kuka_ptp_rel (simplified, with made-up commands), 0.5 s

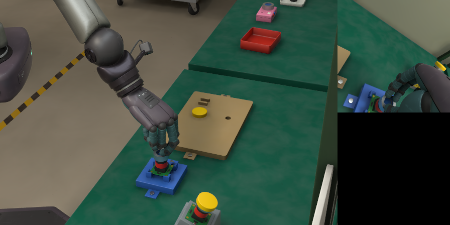R joints 39 32 2 110 10 1 -12, 479 -301 886, 0 0 -100, 81 -59 1, 8, tips 15 35 124, 24 58 125, 6 59 125, -10 40 66, -22 39 60. Torso joints 657. Camera 471 -1248 1577, 2 84 -54, 100 -5 -3

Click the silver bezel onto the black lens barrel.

PTP_REL {A1 0.54, A2 1.09, A3 0.59, A4 0.32, A5 -0.16, A6 -1.41, A7 -0.10}
GRIP(8.4)
